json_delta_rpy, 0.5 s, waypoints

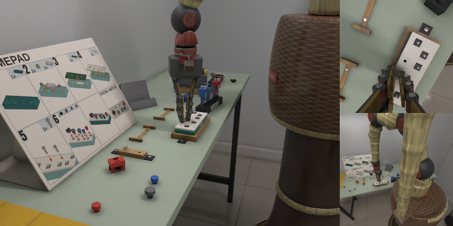R 490 69 51, -1 0 -100, -100 -6 1, 8. Base. Camera 586 939 382, -6 -94 -35, -100 6 0

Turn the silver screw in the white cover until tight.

{"arm": {"position": {"x": -3.9, "y": 0.4, "z": -1.7}, "rotation": {"roll": -0.3, "pitch": 0.0, "yaw": -27.0}, "grip": 0.00}, "base": {"forward": -0.4, "left": -0.7, "turn_left": 0.0}}
